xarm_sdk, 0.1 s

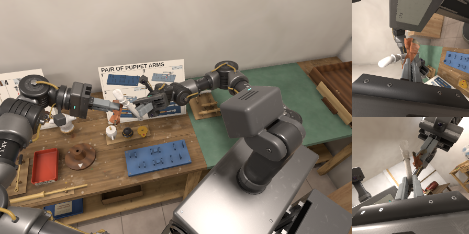R 423 16 458, -31 82 48, 73 53 -44, 14. L 464 67 494, -66 -68 -32, 28 17 -94, 2. Base. Camera 49 292 1047, 38 -47 -80, -73 -68 5
right.set_servo_cartesian([423.4, 15.6, 458.3, -42.9, -49.5, -18.7])
right.set_gripper_position(105)
left.set_servo_cartesian([463.8, 67.3, 494.3, -108.8, 4.6, 134.4])
left.set_gripper_position(14)
base.move(0.0, 0.0, 0.0)

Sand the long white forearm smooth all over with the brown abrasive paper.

right.set_servo_cartesian([421.8, 15.6, 458.4, -42.9, -49.6, -18.4])
right.set_gripper_position(0)
left.set_servo_cartesian([453.2, 58.2, 495.5, -108.6, 5.0, 133.9])
left.set_gripper_position(0)
